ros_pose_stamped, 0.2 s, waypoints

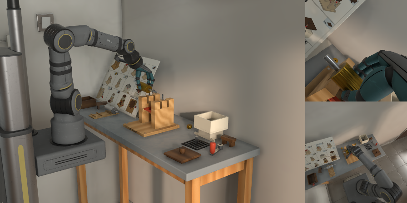R 433 17 184, -1 2 -100, 100 4 -1, 30, tips 13 18 104, 17 60 105, 3 61 105. Base. Camera -492 -1412 610, 54 79 -28, 83 -56 -1
pose: {position: {x: 0.4335, y: 0.0168, z: 0.1840}, orientation: {x: -0.693, y: -0.721, z: -0.005, w: 0.010}}
gripper: {position: 0.0296}
thumb: {thumb_x: 0.0125, thumb_y: 0.0182, thumb_z: 0.1043}
index: {index_x: 0.0169, index_y: 0.0602, index_z: 0.1048}
middle: {middle_x: 0.0028, middle_y: 0.0607, middle_z: 0.1050}
base: {forward: 0.0000, left: 0.0000, turn_left: 0.000}

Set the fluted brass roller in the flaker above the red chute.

pose: {position: {x: 0.4485, y: -0.0146, z: 0.1701}, orientation: {x: -0.693, y: -0.721, z: -0.004, w: 0.008}}
gripper: {position: 0.0150}
thumb: {thumb_x: 0.0147, thumb_y: 0.0434, thumb_z: 0.0962}
index: {index_x: 0.0167, index_y: 0.0429, index_z: 0.0999}
middle: {middle_x: 0.0032, middle_y: 0.0518, middle_z: 0.1023}
base: {forward: 0.0001, left: -0.0001, turn_left: 0.000}
